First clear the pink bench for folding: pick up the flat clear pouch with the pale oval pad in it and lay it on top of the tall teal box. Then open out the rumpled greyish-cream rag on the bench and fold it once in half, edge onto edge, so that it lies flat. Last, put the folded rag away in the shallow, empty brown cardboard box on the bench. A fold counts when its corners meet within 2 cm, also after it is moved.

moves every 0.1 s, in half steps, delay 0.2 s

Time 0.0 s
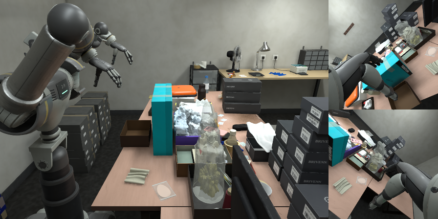C521 R442555474500600500600500497081t513490603i518589604m503590605r489590602l476588586e441497399 L443547562500600500400500503081t513510603i518411604m503411605r489410602l476412586e358545589

hold
Lt500501500i500498500
Lt500507497i500492496m500495498r500498499
Lt500514493i500488493m500490494r500492496l499496497
Lt499517489i500483489m500483488r500486492l499491493
Lt500514489i500484489r500485490l498485486
Lt499508493i500488491m500491493l499487488
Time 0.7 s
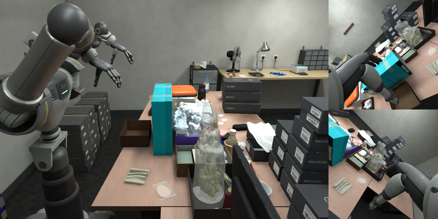C521 R442555474500600500600500497081t513490603i518589604m503590605r489590602l476588586e441497399 L443547562500600500400500503081t513523597i518402600m503401600r489402598l476410584e358545589

Lt501504496i500492493m500494496r500494495
Lt500502498i500498497r500495495
Li500497495l499497497
Lm500499499l499497496
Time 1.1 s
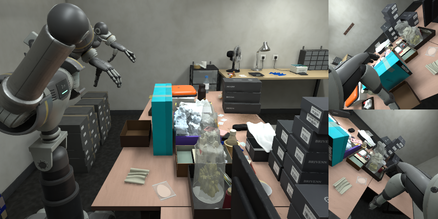C521 R442555474500600500600500497081t513490603i518589604m503590605r489590602l476588586e441497399 L443547562500600500400500503081t513531590i517393594m503390592r489391590l475398574e358545589

Ll499497496
Li500500499m500501501l500499499
L511508494t500497503i500508507m500504504r500504503l501504505
L529524484500496500500t500493506i500512509m500508506r500507506l502507508
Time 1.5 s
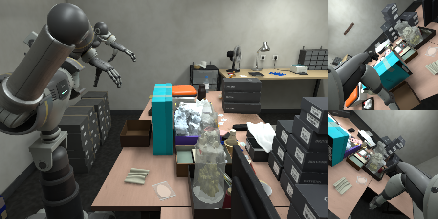C521 R442555474500600500600500497081t513490603i518589604m503590605r489590602l476588586e441497399 L443547562500600500400500503081t512531589i517390590m503389591r489389587l474395570e358545589

L549542471500494500500t500490508i500512509m500510508r500510508l502510510
L565558460500492500500t500490507i500506504m500511508r500511508l501505504
L570568452500492500500i500505503m500505503r500507505l500505504
L568572446500492500500t500495503m500506503r500505503l500503502
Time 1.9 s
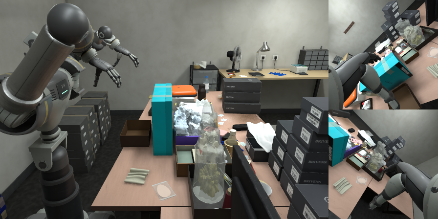C521 R442555474500600500600500497081t513490603i518589604m503590605r489590602l476588586e441497399 L452555556500600500400500499081t512522597i517403600m503400600r489399595l477404580e366544591

L563574444500492500500t500498501m500502500r500503502
L557576442501490498500t501495501i500508503m500506502
L554578440501490498500t500504498i501500500m500501501
L550580439500492500500t500499500
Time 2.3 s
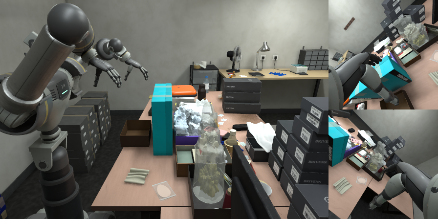C521 R442555474500600500600500497081t513490603i518589604m503590605r489590602l476588586e441497399 L465569546499600500400499494081t512517600i517406601m503404602r489404599l477410584e380546594

L544582436500492500500t500492502i500502500m500501500
L539582434500490500500t500498501i500499499m500499500l499497498
L533582432500490500500e592560472
L531584433501490498500i500497499m500499500l499497498
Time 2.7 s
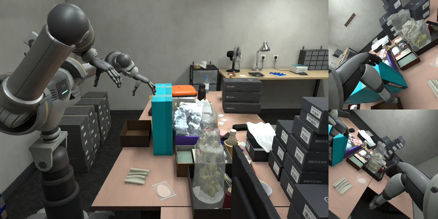C521 R442555474500600500600500497081t513490603i518589604m503590605r489590602l476588586e441497399 L475587532499600500401500487081t513513601i518409602m503406603r489405599l477410584e402556593

L528584434501492498500l500499499
L524586432500492500500
L523586430500492500500
L523586430500490500500
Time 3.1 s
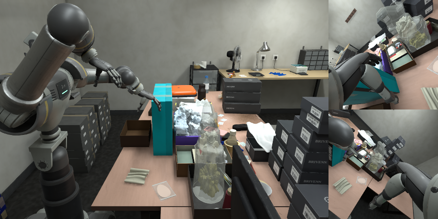C521 R442555474500600500600500497081t513490603i518589604m503590605r489590602l476588586e441497399 L481605518500600500402500481081t512516600i518406601m503405603r489405599l477407582e421570586

L525584430500490500500
L525584430500492500500
L523586431501492498500e537556433
L523586431501492498500e533552432
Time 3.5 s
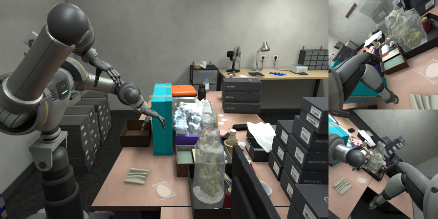C521 R442555474500600500600500497081t513490603i518589604m503590605r489590602l476588586e441497399 L487623503499600500404499474081t512516600i518406601m503405603r489405599l477407582e434585572

L525584430498492499500
L525586430498492499500
L524586432500490500500
L521586435500490500500
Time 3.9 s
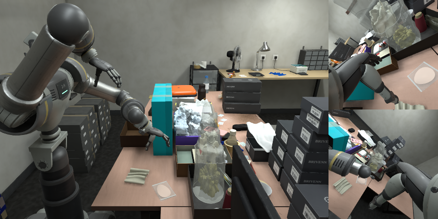C521 R442555474500600500600500497081t513490603i518589604m503590605r489590602l476588586e441497399 L492642488500600500405500468081t512516600i518406601m503405603r489405599l477407582e441598557

L519586445500492500500e507536431
L514586456501494498500e503528442
L510582472
L506578481
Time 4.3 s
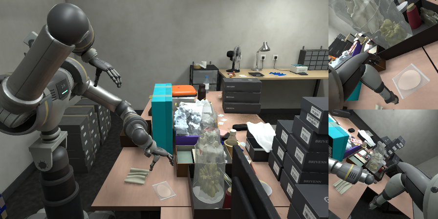C521 R442555474500600500600500497081t513490603i518589604m503590605r489590602l476588586e441497399 L497663474500600501408500461081t513516600i518406601m503405603r489405599l477407582e444609538

L504570491
L502560496
L500538500
L500516500
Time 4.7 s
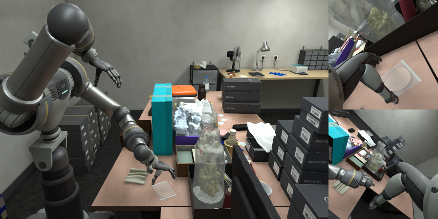C521 R442555474500600500600500497081t513490603i518589604m503590605r489590602l476588586e441497399 L498676471500600501408500461081t513516600i518406601m503405603r489405599l477407582e442613532

hold
hold
L500500500
L498512499
L494524498501498498500e498506490
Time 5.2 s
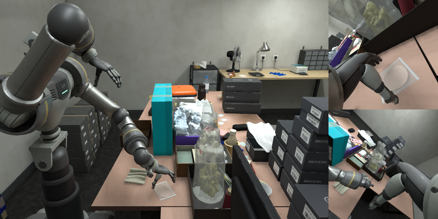C521 R442555474500600500600500497081t513490603i518589604m503590605r489590602l476588586e441497399 L498680471500600500408500461081t513516600i518406601m503405603r489405599l477407582e441615530

L495530496e498506488
L499528497
L498524499
L498522499
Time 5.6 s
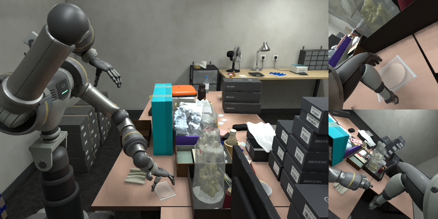C521 R442555474500600500600500497081t513490603i518589604m503590605r489590602l476588586e441497399 L497684470501600501408501460081t513516600i518406601m503405603r489405599l477407582e440616529

L500514500
hold
L499504502500500500500
hold
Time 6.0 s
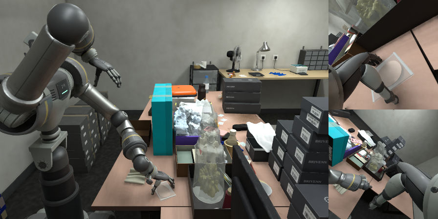C521 R442554474500600500600500497081t513490603i518589604m503590605r489590602l476588586e441497399 L497688470501600501408502460081t512516600i518406601m503405602r489405599l477407582e439617527

L499502502
L499498502t500499500
L502496501
L502496501
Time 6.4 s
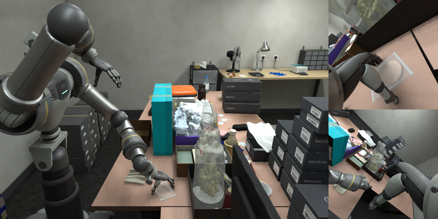C521 R442555474500600500600500497081t513490603i518589604m503590605r489590602l476588586e441497399 L497688470502600501408502460081t512516600i518406601m503405602r489405599l477407582e439617527

hold
Lt500501500
Lt500500501m500502501r500501501l500502501
Lt500496503i500503503m500505503r500505503l500505504
Lt500492504i500507504m500508503r500508503l500507505
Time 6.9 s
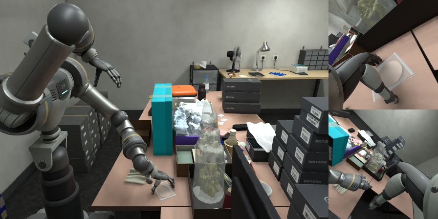C521 R442555474500600500600500497081t513490603i518589604m503590605r489590602l476588586e441497399 L497688470501600501408502460081t513515600i518406601m503405603r489405599l477407582e439617527

Li500510504m500510502r500511502l500508505
Lt500494502i500505502m500506501r500505501l500504502
Li500503501m500505500r500504500
Li500503500m500504500r500502500
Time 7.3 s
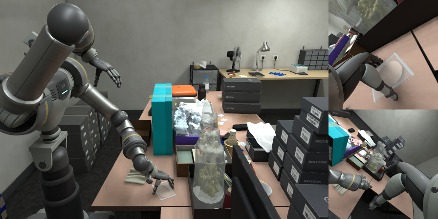C521 R442555474500600500600500497081t513490603i518589604m503590605r489590602l476588586e441497399 L497687470502600501408502460081t513509604i518414605m503413605r490414602l477415587e440617527

Lt500496500l500498499
Lt500496501i500501500m500501500r500504500l500500501
Lt500493502i500501501l500503502
Lm500501501r500501500l500505503
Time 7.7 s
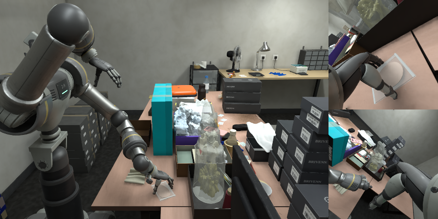C521 R442555474500600500600500497081t513490603i518589604m503590605r489590602l476588586e441497399 L497687470502600501408502460080t513508604i518416605m503415605r490416602l477415587e440617527

Lt500491502i500505501m500504501r500501500l500505503
hold
Lt500493501i500504500m500504500
Lr500502500
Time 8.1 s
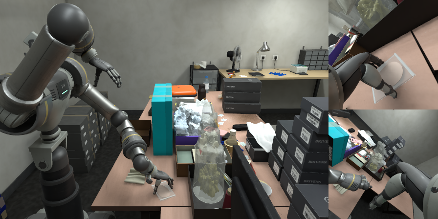C521 R442555474500600500600500497081t513490603i518589604m503590605r489590602l476588586e441497399 L497687470502600501408502460079t513506605i518416606m503415605r489417602l477419589e440617527

L500500500
L500492500
L500482500
L500476500
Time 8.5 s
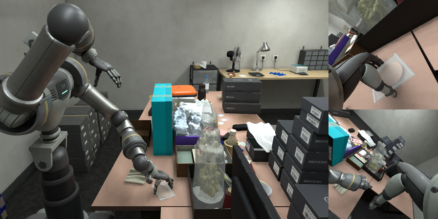C521 R442555474500600500600500497081t513490603i518589604m503590605r489590602l476588586e441497399 L497687470501600501408502460076t513505604i518417605m503416605r489418602l477422591e440617527

L500472500
L500458500t500494501i500504501r500502500l500499500
L501440503e515480521
L501418507e518472529
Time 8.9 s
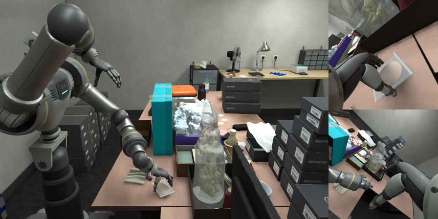C521 R442555474500600500600500497081t513490603i518589604m503590605r489590602l476588586e441497399 L497682470502600501408502460074t513504605i518417605m503417605r489419602l477422591e440615530

L500402515e517468537
L501398529500504500500e514462549
L502402542500508500500e510458559
L502404551499510502500e505456565
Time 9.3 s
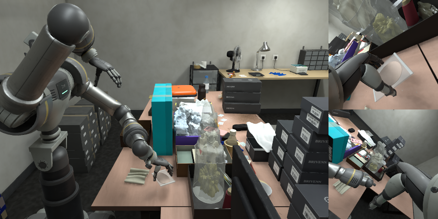C521 R442555474500600500600500497081t513490603i518589604m503590605r489590602l476588586e441497399 L497663473502600501408502460073t513504605i518418606m503417605r489420602l477421590e444609538

L499408554499510502500e501454565
L500408556500510500500e497450564
L502408557502510501500
L502408557501510503500m500502500r500502500
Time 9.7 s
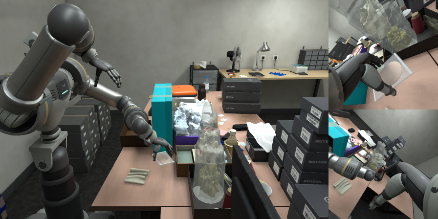C521 R442555474500600500600500497081t513490603i518589604m503590605r489590602l476588586e441497399 L497645482501600500406501466073t513503605i518418606m503417605r489420602l477421590e444601549

L501408555499510502500
L501408555500510500500
L502408557500510500500e483442551
L501410559499510502500t499497500r500502500e478440552
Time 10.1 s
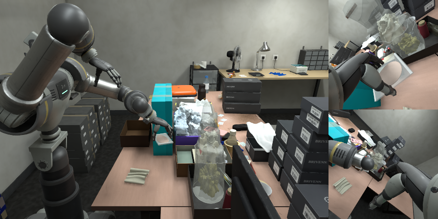C521 R442555474500600500600500497081t513490603i518589604m503590605r489590602l476588586e441497399 L497623496501600500403501474072t513503605i518418606m503418605r490421602l477421590e442588564

L501412564499510502500i500502500e472442551
L502418568499510502500
L502422572500512500500t500498500i500501500
L501428579500512500500t501499500m500501500
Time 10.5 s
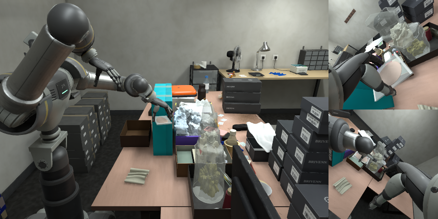C521 R442555474500600500600500497081t513490603i518589604m503590605r489590602l476588586e441497399 L497606507500600500402500481072t512503605i518419606m503418605r490422602l477421590e438578572

L500434587500512500500m501500500
L501446594500510500500t501499500i499500500m500499500
L502462598502510501500t500499501
L502480603500510500500
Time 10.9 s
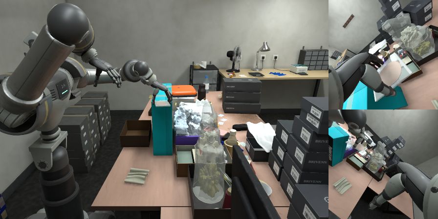C521 R442555474500600500600500497081t513490603i518589604m503590605r489590602l476588586e441497399 L498588527500600500400500491073t513504604i518418605m504418605r490423602l477421590e423566585

L500494607500508500500i501501500m500501500l500501500
L502502609500508500500t500498500i501502500r500501500
L501508605500510500500t500494500i501504500m500503500
L502516592500508500500t500493501i500504501
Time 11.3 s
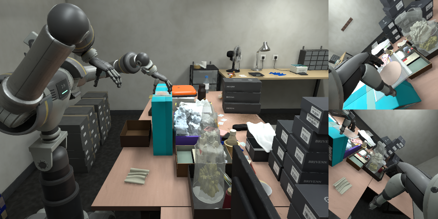C521 R442555474500600500600500497081t513490603i518589604m503590605r489590602l476588586e441497399 L498585546500600500400500497074t513504605i517418605m503417605r490423602l477422590e412561590

L501526574500506500500t500495501i500503501m500502500
L499538543t500497500
L500546515t500498500i500502500m500501500
L500542500
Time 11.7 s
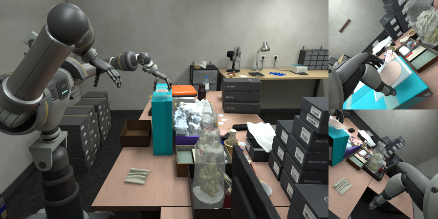C521 R442555474500600500600500497081t513490603i518589604m503590605r489590602l476588586e441497399 L498588566500600500400500503072t513503605i518418605m503418605r490424602l477422590e402557593

L501532498i500501500
L500516500t500498500
hold
L500502500t500499500i500501500
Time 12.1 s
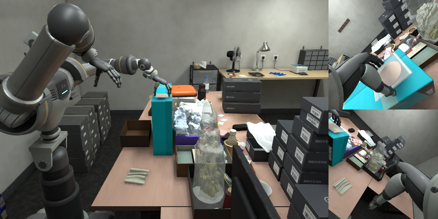C521 R442555474500600500600500497081t513490603i518589604m503590605r489590602l476588586e441497399 L498596568500600500400500503072t513503604i518419605m504418605r490424602l477422590e400557593

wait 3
Lt500499500i500501500
Lt500499500i500501500m500501500
Lt500499500i500499500m500499500r500499500l500499500
Lt500500501
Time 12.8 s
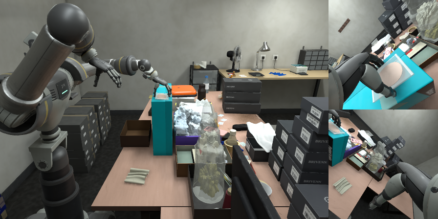C521 R442555474500600500600500497081t513490603i518589604m503590605r489590602l476588586e441497399 L498597568500600500400500503074t512505604i518418605m503418605r490424602l477422590e400557593

Lt500501500i500499500m500498500r500498500
Li500499500r500498500l500499499
Lt500504499i500497500m500495500r500493500l500496498
Lt500507498i500493498m500491499r500488500l500492496
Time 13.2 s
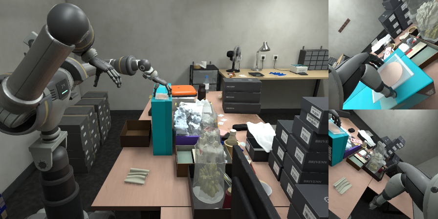C521 R442555474500600500600500497081t513490603i518589604m503590605r489590602l476588586e441497399 L498597568500600500400500503077t512507604i518417605m503417605r489423602l477421590e400557593

Lt500508497i500491497m500490498r500486498l500490495
L500500500t500505498i500494497m500495498r500487497l499491495
Lt500502499i500497499m500499499r500494499
Lr500499500
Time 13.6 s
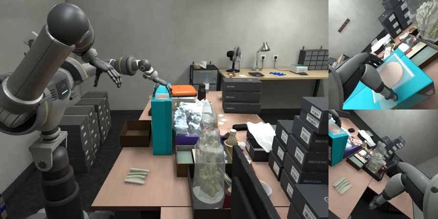C521 R442555474500600500600500497081t513490603i518589604m503590605r489590602l476588586e441497399 L498597568500600500400500503081t512514602i518409603m503407604r489409601l477412586e400557593

hold
hold
L500478500t500499500
L497456497500502500500t500498501i500503501m500501501r500502501l500504503
L486446481500510500500t500495502i500506502m500504502r500505502l500507504
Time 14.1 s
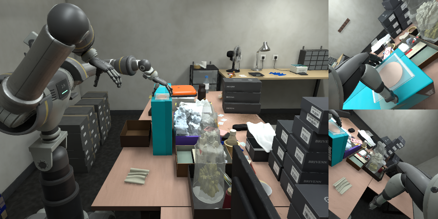C521 R442555474500600500600500497081t513490603i518589604m503590605r489590602l476588586e441497399 L498597568500600500400500503081t512515601i518407602m503407603r489406600l476408583e400557593

L473452462500518500500t500492503i500509503m500508502r500508502l500509505
L458468445500528500500t500490502i500509502m500510501r500510501l501508504
L448484432500536500500t500491501i500508501m500511500r500511500l500504502
L444500426500538500500i500508500m500511500r500511500l500502501
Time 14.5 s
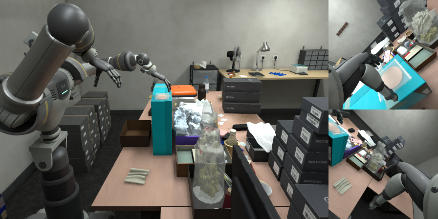C521 R442555474500600500600500497081t513490603i518589604m503590605r489590602l476588586e441497399 L495587564500600500400500510081t512510603i518413604m503411605r489411602l476415587e399555594

L444514426500538500500t500496500i500508500m500511500r500511500l500503501
L448532432499538502500t500495500i500510500m500511500r500511500l500506502
L453548441499536502500t500492500i500511500m500511500r500511500l500509502
L464552452500536500500t500490500i500511500m500511500r500511500l500510502
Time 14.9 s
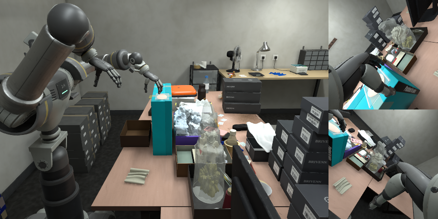C521 R442555474500600500600500497081t513490603i518589604m503590605r489590602l476588586e441497399 L484587549501600500407500536064t513501604i518423605m503425605r490425602l477420589e393551594

L470554459500538500500t500489500i500511500m500511500r500510500l500510501
L474556465500538500500t500488500i500505500m500505500r500505500l500511500
L474562465497538501500t500488500i500505500m500504500r500503500l500505500
L474570465497538501500t500498500i500501500m500501500l500504500
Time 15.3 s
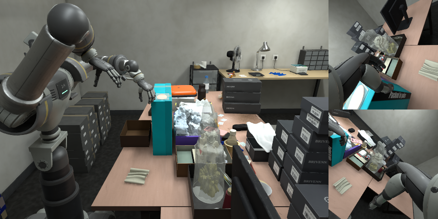C521 R442555474500600500600500497081t513490603i518589604m503590605r489590602l476588586e441497399 L474599537500600501423500563037t513489604i518438605m503440605r490440602l477433592e392551594

L474576465500538500500t500497500i500504500m500503500l500503500
L475576468500536500500t500500501i500502500m500501500r500501500
L476576468500536500500t500499500i500499500m500499500
L480574470500538500500t500495499i500502500m500501500
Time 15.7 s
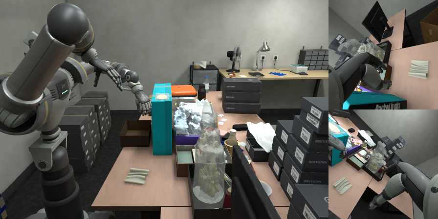C521 R442555474500600500600500497081t513490603i518589604m503590605r489590602l476588586e441497399 L469614529500600500443500582028t513482604i518442605m503442605r490441602l477439592e396556594

L482570471500538500500t500497500i500501500m500500501
L486566472500538500500i500501500m500501500e534538491
L488566473500536500500
L490574467501534498500
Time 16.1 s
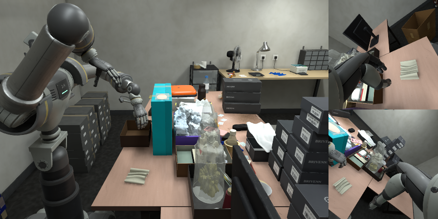C521 R442555474500600500600500497081t513490603i518589604m503590605r489590602l476588586e441497399 L465628523500600500465500594023t513479604i518443605m503443605r490442602l477440592e401563593

L490588463500530500500m500499500
L503592462500532500500
L513592464500534500500
L515588469500530500500
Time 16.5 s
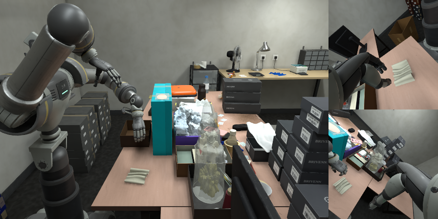C521 R442555474500600500600500497081t513490603i518589604m503590605r489590602l476588586e441497399 L462647516500600500493500600024t513479605i518443605m503443605r490442602l477440592e412577587

L511584479500524500500
L508578486
L506574492501504498500
L502564496
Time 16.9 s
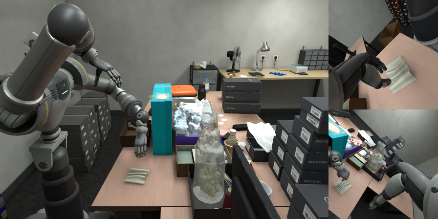C521 R442555474500600500600500497081t513490603i518589604m503590605r489590602l476588586e441497399 L465665510500600499513501599024t513479605i518443605m503442605r490442602l477440592e419591579

L500550500
L500528500
L500510500
hold
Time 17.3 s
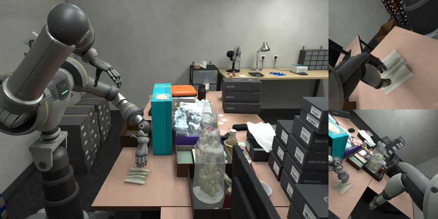C521 R442555474500600500600500497081t513490603i518589604m503590605r489590602l476588586e441497399 L466678509500600500514500599024t513479605i518443605m503442605r490442602l477440592e420596575

hold
L500512500
L500524500
L499530497e507510488
